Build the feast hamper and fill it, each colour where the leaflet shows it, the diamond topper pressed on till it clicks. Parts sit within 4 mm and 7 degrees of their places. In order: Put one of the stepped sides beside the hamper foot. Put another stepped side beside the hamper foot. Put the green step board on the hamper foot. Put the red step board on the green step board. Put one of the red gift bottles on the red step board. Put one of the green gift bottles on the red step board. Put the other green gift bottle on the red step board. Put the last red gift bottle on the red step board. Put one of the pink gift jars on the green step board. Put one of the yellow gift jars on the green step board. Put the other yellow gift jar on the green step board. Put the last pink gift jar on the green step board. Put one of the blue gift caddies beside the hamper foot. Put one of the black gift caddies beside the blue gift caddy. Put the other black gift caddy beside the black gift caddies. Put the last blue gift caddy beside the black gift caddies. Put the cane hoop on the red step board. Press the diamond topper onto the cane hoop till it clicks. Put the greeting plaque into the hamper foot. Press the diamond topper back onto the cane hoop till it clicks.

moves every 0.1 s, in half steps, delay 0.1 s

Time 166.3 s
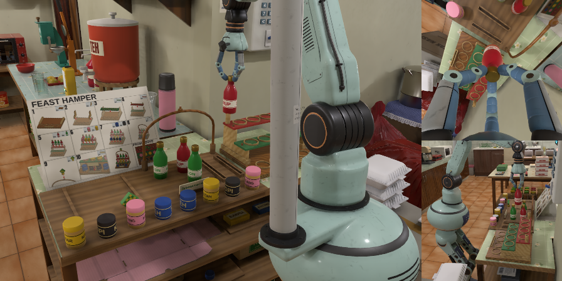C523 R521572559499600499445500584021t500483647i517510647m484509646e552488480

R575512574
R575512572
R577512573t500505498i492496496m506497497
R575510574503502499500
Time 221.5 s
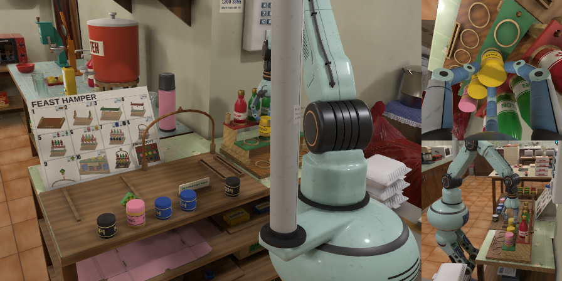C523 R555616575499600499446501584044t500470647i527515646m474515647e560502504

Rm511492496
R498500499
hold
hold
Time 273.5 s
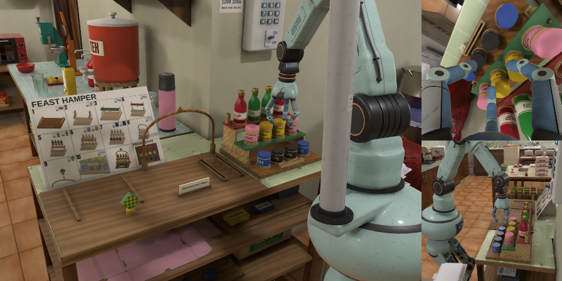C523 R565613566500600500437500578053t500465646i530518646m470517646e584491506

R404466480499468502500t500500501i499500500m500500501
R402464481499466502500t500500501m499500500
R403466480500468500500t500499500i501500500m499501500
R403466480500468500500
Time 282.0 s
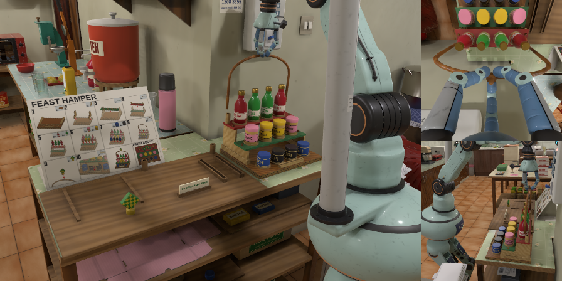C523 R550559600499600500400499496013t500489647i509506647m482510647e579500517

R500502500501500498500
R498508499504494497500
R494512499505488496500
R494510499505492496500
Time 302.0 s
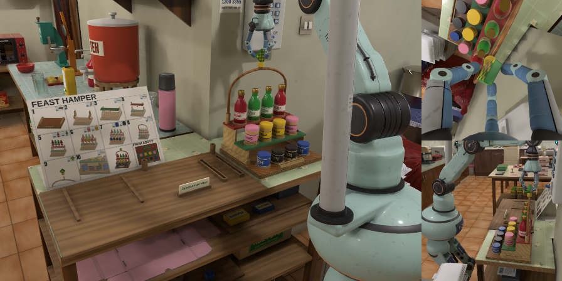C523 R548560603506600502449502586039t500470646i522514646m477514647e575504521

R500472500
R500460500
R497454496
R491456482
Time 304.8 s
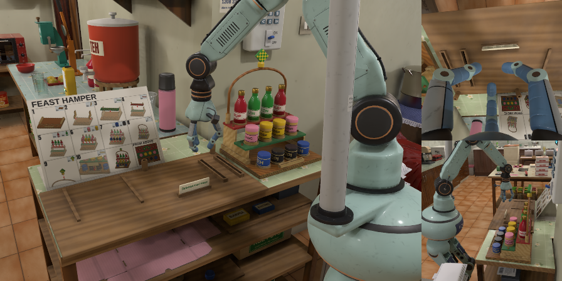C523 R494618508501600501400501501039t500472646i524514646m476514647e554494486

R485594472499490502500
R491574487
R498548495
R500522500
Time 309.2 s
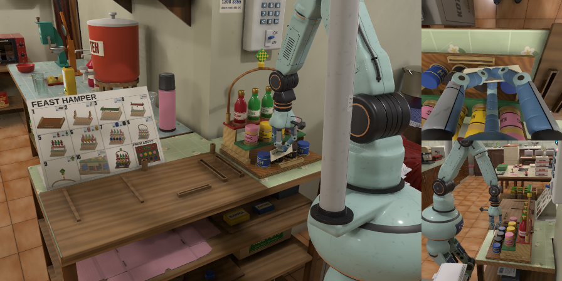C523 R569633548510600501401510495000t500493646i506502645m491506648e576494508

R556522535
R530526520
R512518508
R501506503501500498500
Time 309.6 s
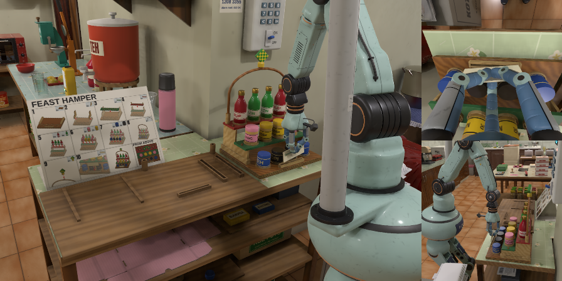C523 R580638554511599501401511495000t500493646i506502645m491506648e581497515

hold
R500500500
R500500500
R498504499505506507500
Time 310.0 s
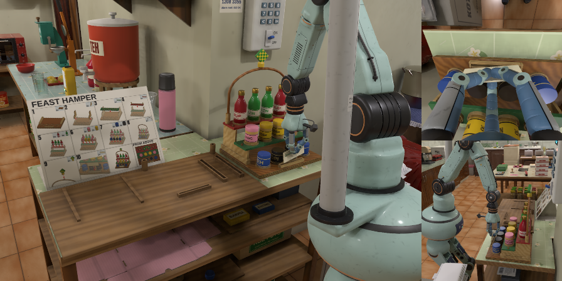C523 R580638554511599501401511495000t500493646i506502645m491506648e581498516

R497506496511512514500
R501508498510508512500
R502508501
R499510502m519487487
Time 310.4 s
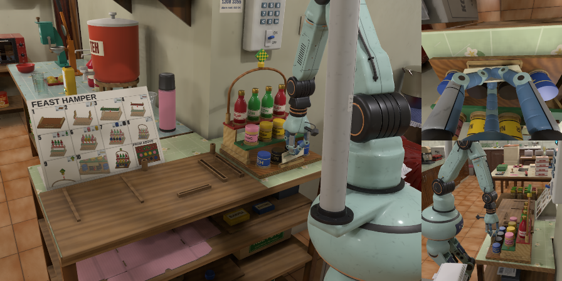C523 R580640554504600506400504501000t500493646i506502645m491506648e582497516

R498510499
R497506501
R498502504
R498502504
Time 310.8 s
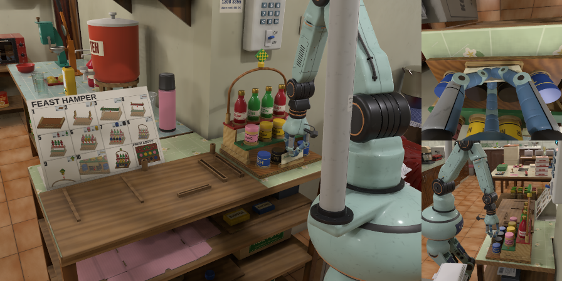C523 R579641554504600506400504501000t500493646i506502645m491506648e582498517

R496502503
R495504497501500503500
R495506493500502504500
R499506493499500506500
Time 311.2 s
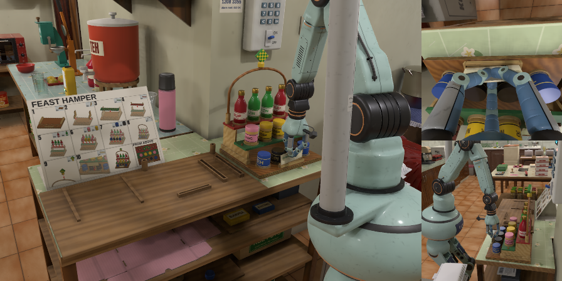C523 R578642554503600507400503501000t500493646i506502645m491506648e582499517

R505508496499500511500
R505510498498500513500
R506510501499500511500
R504510502499500506500
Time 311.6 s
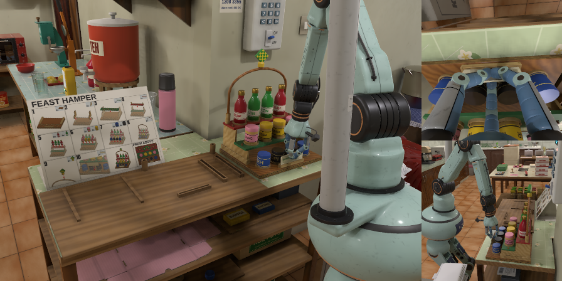C523 R579644554496600506400496501000t500493646i506502645m491505648e584500519

R504510502498500504500
R502508501
hold
hold
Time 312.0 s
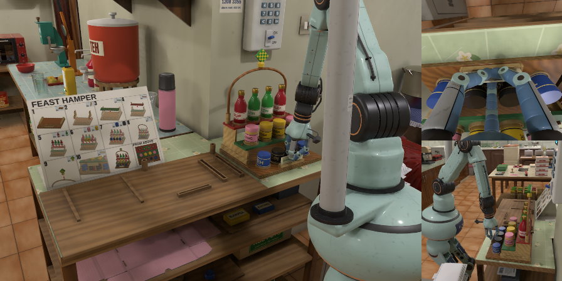C523 R579645554493600505400493501000t500493646i506502645m491505648e585501521

R500500500
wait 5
Rt500507497i492496496m511493494
R500500500t500501500i499500500m501499500
R500498500t500498500i502501500m498501500
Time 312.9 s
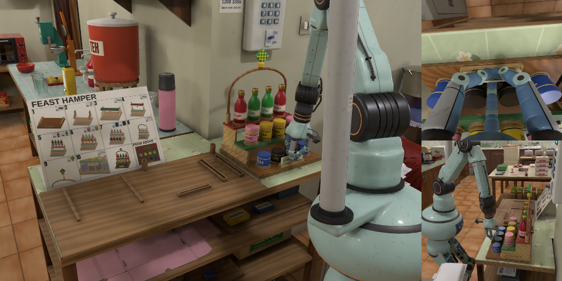C523 R579645554493600505400493501000t500493646i506502645m491506648e585501521

Rt500496499i503502499m497502499
Rt500491500i508505500m493504499
Rt500480500i518512501m482510498
Rt500478501i520513502m482510499
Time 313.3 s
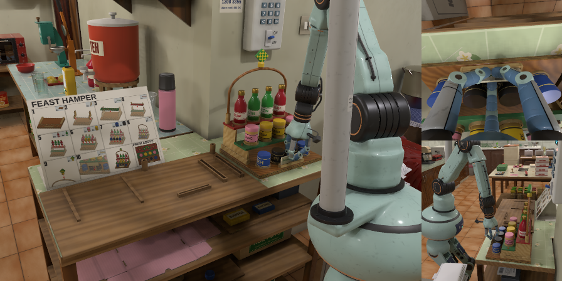C523 R579645554493600505400493501009t500488646i510504645m487508648e585501521

R500498500t500484500m487507499
R500488500
R500476500m498501500
R501464498
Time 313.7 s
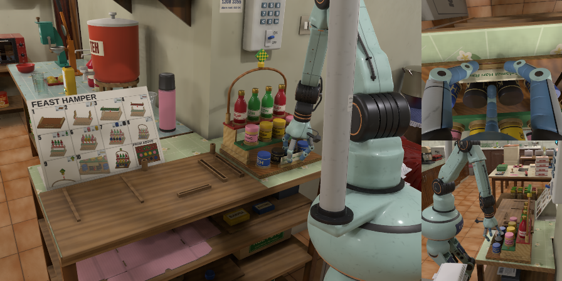C523 R579644554493600505400493501051t500466647i529516647m471517646e585500520

R501454494
R504436484
R506426471
R509424455
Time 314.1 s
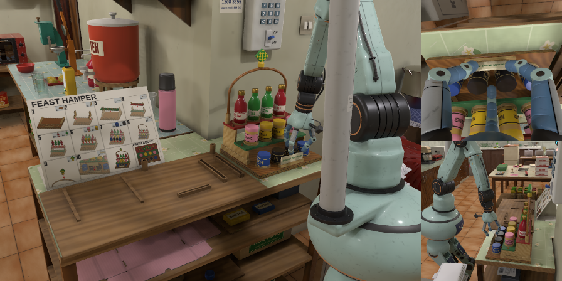C523 R580633552493600505400493501052t500466647i530517647m470517646e587493510

R511430443
R512438441
R511448443
R509466455
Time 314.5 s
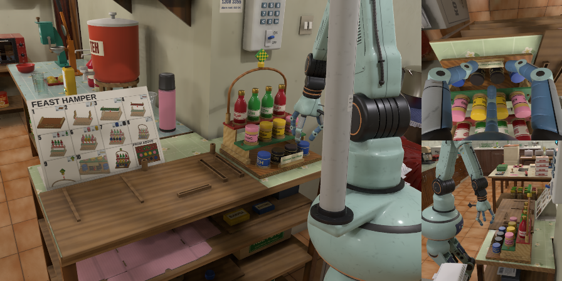C523 R582618541493600506400493501052t500466647i530517647m470517646e590482490

R506484471
R502494487
R500498496
hold
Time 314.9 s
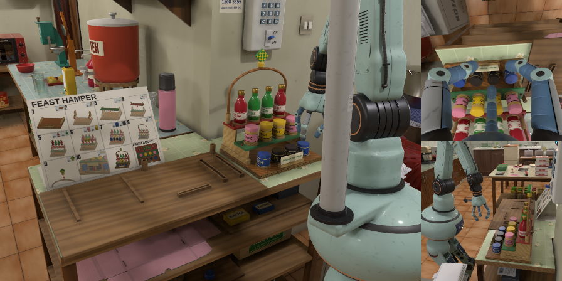C523 R583613534493600505400493501052t500466647i530517647m470517646e592479480

hold
R499486502t500504500i496498500m504498500
R497466505500502500500t500504499i495497499m505497499
R493442514500508500500t500503500i497498500m503498500
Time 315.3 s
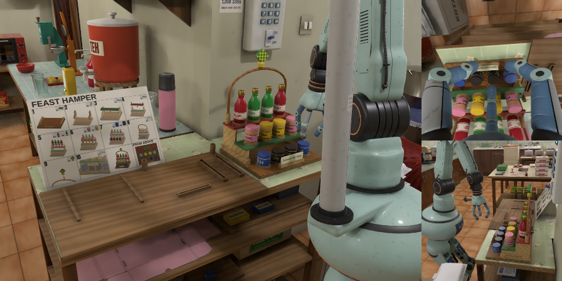C523 R583610534493600505400493502049t500468647i528516647m472516646e592479479

R487424525498514499500t500504499i494497498m505497499
R479418541498524499500t500499500i499500500m499500500
R470420554497532501500t500500501i501501500m499500500
R465426565496538500500t500499501
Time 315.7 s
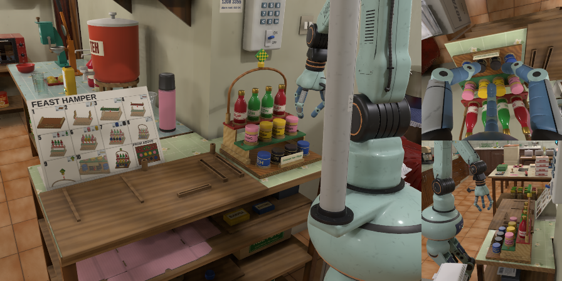C523 R580594541494600505401494516041t500470646i524514646m475514646e594478471

R465432569496540498500
R462436575498540499500
R459438576497542501500
R459442576497542501500
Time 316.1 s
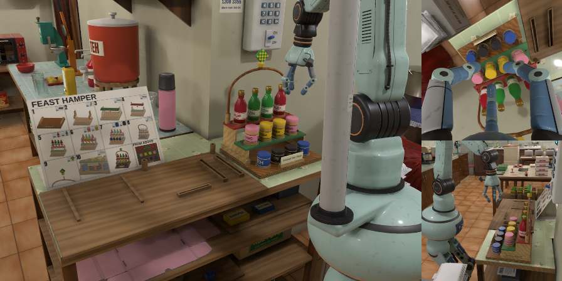C523 R572579556497600504410495544044t500470647i526515646m474515646e592478476

R460442578498540499500
R460440578498540499500
R460442574497540501500
R459440576497542501500
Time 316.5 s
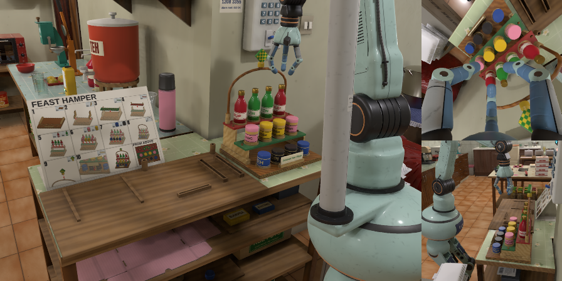C523 R563566573499600503428497569044t500470647i526515646m474515646e588482488

R460440578498542499500
R461442577498538499500
R460442578497534501500
R461450577497526501500
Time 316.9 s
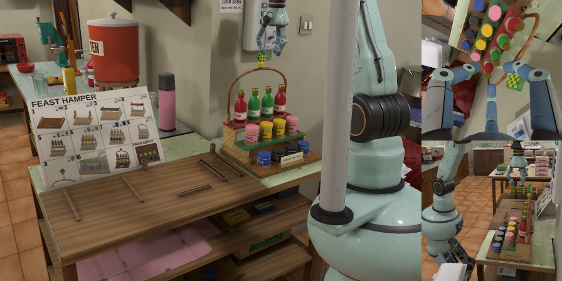C523 R555552589500600501452499587044t500470647i526515646m474515646e583489504

R465464569500518500500
R473490549
R484510528500502500500
R494512512
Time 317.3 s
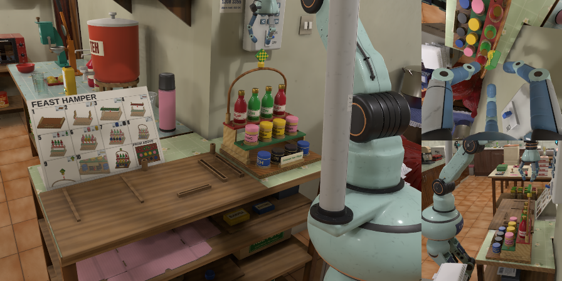C523 R549546602501600500462500592044t500470647i526515646m474515646e577503521

hold
hold
R500500500
R500502500t500506500i497498501m503499501
R500514500502502501500
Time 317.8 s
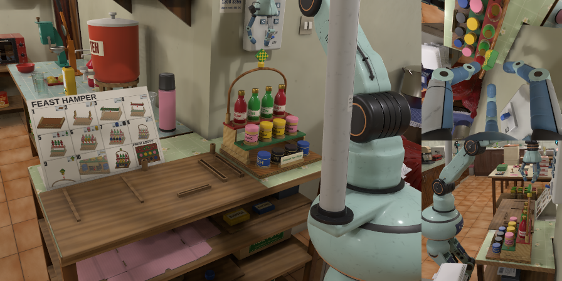C523 R548548602500600500462500592044t500470647i526515646m474515646e576506523

R500528500501504503500t500506499i496498500m504498500
R500536500t500506500i495497500m505497500
R500540500500502500500t500505500i495497500m505497500
R500538500t500505500i495497500m504497500
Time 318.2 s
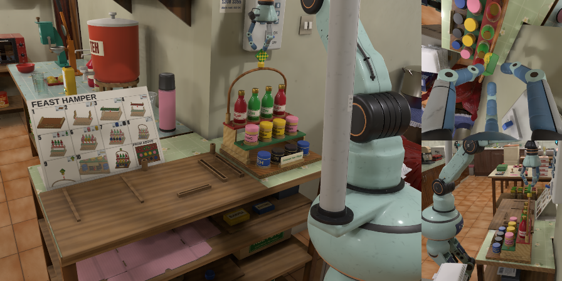C523 R548554603499600500463500593031t500478647i521512647m479512647e577504521

R500530500t500505500i495497500m505497500
R500516500t500505500i495497500m505497500
Rt500505498i494496497m506496497
Rt500514492i483489489m517489489
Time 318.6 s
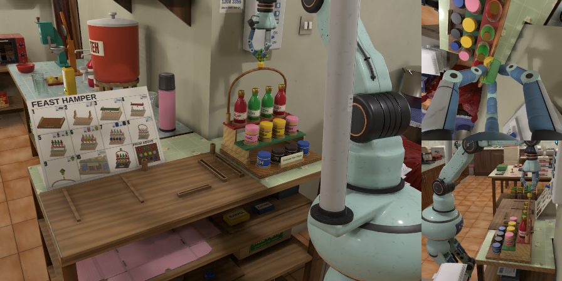C523 R548559602500600500464500593022t500482647i517510647m483511647e577503521

Rt500523486i473483479m527483480
Rt500526484i473482479m526482480
R500500500t500526484i481482484m519482485
Ri485481486m515482486
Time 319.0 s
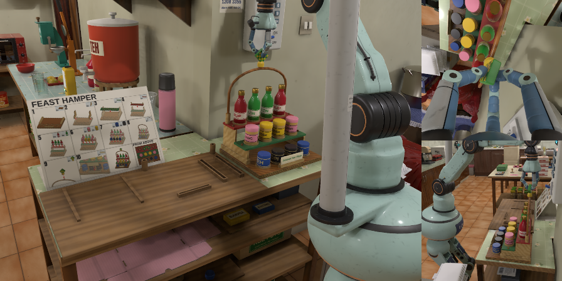C523 R548559602500600500464500593010t500483646i506509642m494509642e577503521

Rt500525485m514481486
Ri486480486
R500500500502496501500m513480487
R500500500502492501500
R498500499500490500500t500526484i487480487m513480487
R497500501500490500500
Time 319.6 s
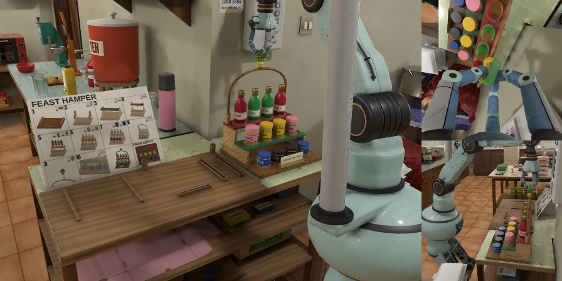C523 R548559602500600500460500592010t500483646i506509642m493508642e577503520

R499500502500488500500i489479487m512480487
R500500500500488500500
R500500500500490500500t500527483i491479488m512481488
R500500500502492501500
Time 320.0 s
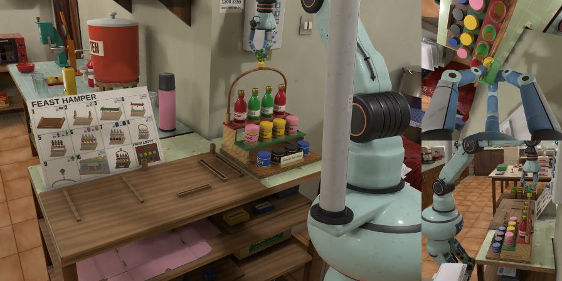C523 R548559602500600500453500588009t500482646i505508642m492507643e577503521

R500500500502494501500t500528483i493478489m511481488
hold
Ri494478490m511481489
Rt500529482i495477490
R499500502500498500500
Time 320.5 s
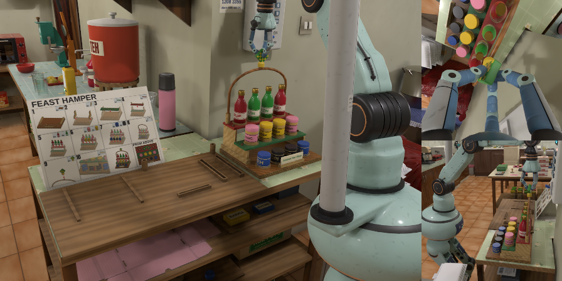C523 R548559602499600500450500587009t500482646i505508642m491506643e577503520

R500500500500492500500i496476490m510481489
R498500499500486500500
R498500499500484500500i497476490m510481489
R500500500500484500500
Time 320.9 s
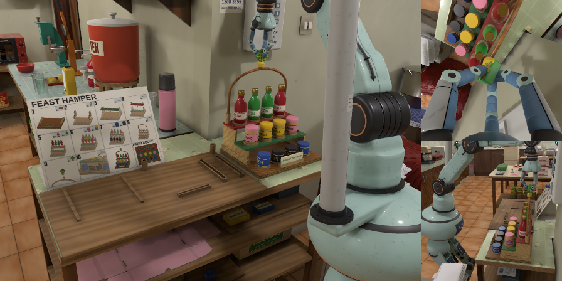C523 R548559602500600500445500583010t500481646i504508642m490505643e577503521

R500500500502482501500i499477491m510482489
R500500500502482501500
R500500500500482500500
R499500502500484500500t499531481i501477492
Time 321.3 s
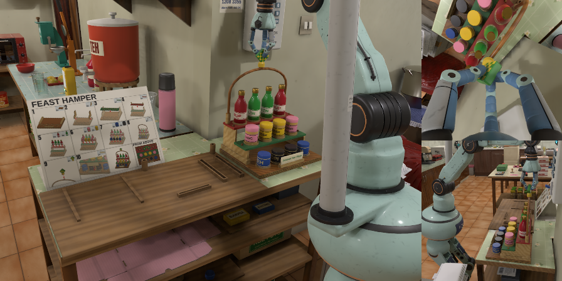C523 R548559602499600500435500576010t500481646i502508642m489504643e577503520

R499500502500490500500
Rt499531481i503477493
hold
hold
R500500500502510501500t499531480i504477493m513484488
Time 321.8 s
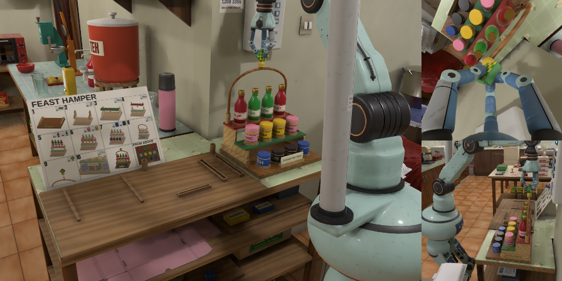C523 R548559602500600499431500573010t500481646i501508642m488504643e577503521

R501500503502524501500
R501500503502530501500
R502500501500532500500
R502500501500530500500
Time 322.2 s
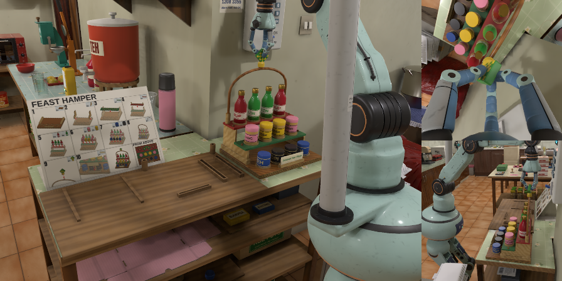C523 R548559602500600500446500584010t500481646i504508642m490505643e577503521

R502500501500528500500t499531480i501478493m511481489
R502500501500518500500
hold
hold
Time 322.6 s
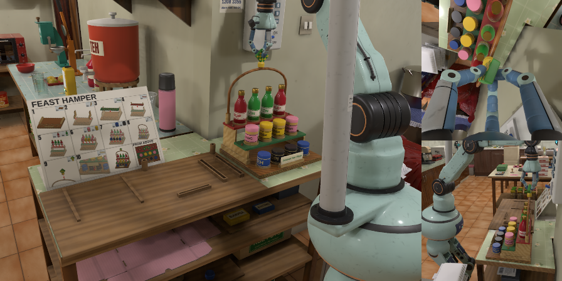C523 R548559603500600500460500592009t500481646i507507643m492506643e577503521

hold
Rt499517492i499490497m506491495
Rt500500499i499500500m501500500
Rt500498500i502501500m498501500
Rt500496500i504502500m496502500
Rt500491500i514506501m487506501
Rt500488500i519508503m482508503
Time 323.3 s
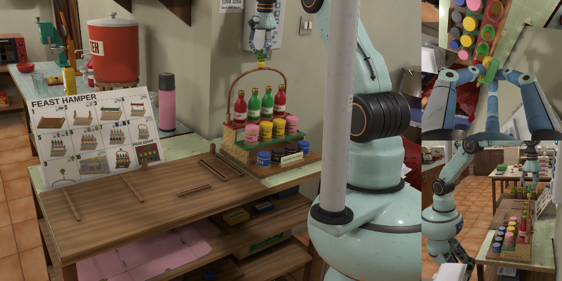C523 R548559603500600500460500592014t500478646i508509643m491508643e577503521

Rt500493500i514505503m486506503
Rt500499500
hold
Ri501500500
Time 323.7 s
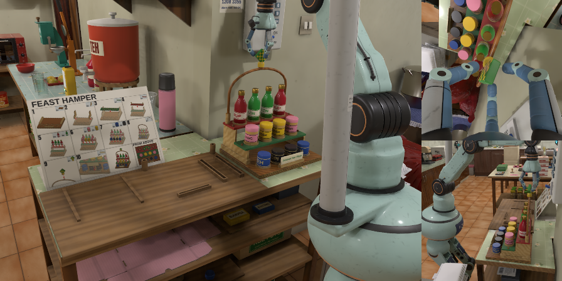C523 R548559603500600500460500592043t500468646i524515646m475515646e577503521

Ri501500500
hold
R498500499499494502500
R494498495499482502500m499500500
R493498492498470504500
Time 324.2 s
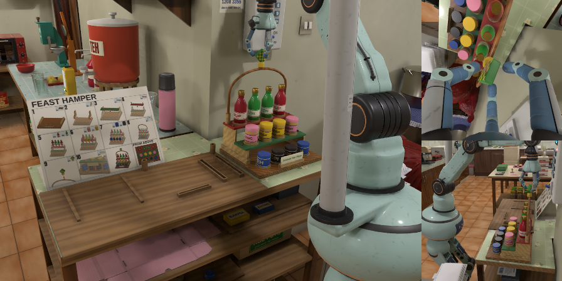C523 R548559602499600500459500591043t500470646i525515646m475515646e577503521

R492498489497460505500
R494502490495454509500
R495506493496454512500
R496510494495456513500
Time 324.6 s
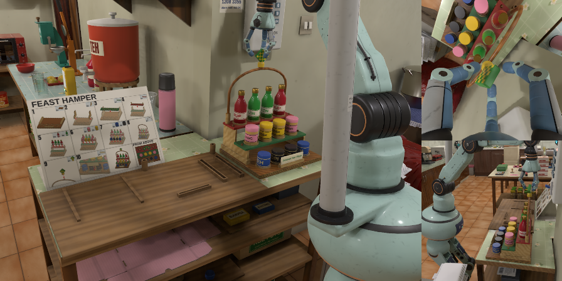C523 R546559600495600497435499576044t500470646i525515646m474515646e577503520

R500514496495460513500
R503520499495466513500
R506524501497472514500
R506526501496482512500
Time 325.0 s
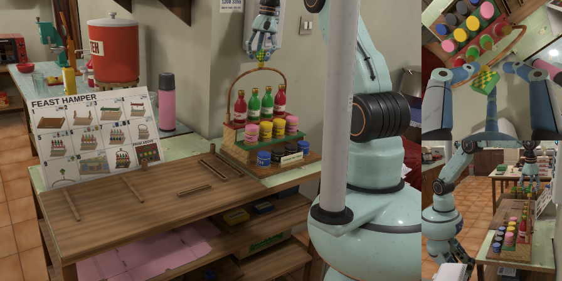C523 R546562599487599491416493553044t500470646i525515646m474515646e579503522

R505528503496492507500
R503526504498498504500
R504522502
R502516501
